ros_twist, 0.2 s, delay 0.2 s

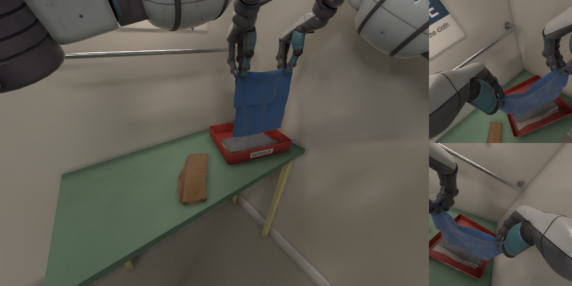R 806 -471 345, -4 3 -100, 100 5 -4, 1, tips 22 49 152, 29 69 153, 6 72 153. L 796 -287 345, -3 -12 -99, -100 -4 3, 1, tips 22 -49 152, 29 -69 153, 6 -72 153. Base. Head -17 33. Camera 267 -26 437, 80 -25 -54, -29 -96 0

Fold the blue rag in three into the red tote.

right_twist: {linear: {x: -0.003, y: -0.001, z: -0.007}, angular: {x: -0.01, y: 0.02, z: -0.01}}
right_gripper: {position: 0.000}
right_thumb: {thumb_x: 0.000, thumb_y: 0.000, thumb_z: 0.000}
right_index: {index_x: 0.000, index_y: 0.000, index_z: 0.000}
right_middle: {middle_x: 0.000, middle_y: 0.000, middle_z: 0.000}
left_twist: {linear: {x: 0.001, y: 0.000, z: -0.006}, angular: {x: 0.00, y: 0.00, z: 0.00}}
left_gripper: {position: 0.000}
left_thumb: {thumb_x: 0.000, thumb_y: 0.000, thumb_z: 0.000}
left_index: {index_x: 0.000, index_y: 0.000, index_z: 0.000}
left_middle: {middle_x: 0.000, middle_y: 0.000, middle_z: 0.000}
cmd_vel: {linear: {x: 0.000, y: 0.000}, angular: {z: 0.00}}
head: {pan: 0.00, tilt: 0.00}
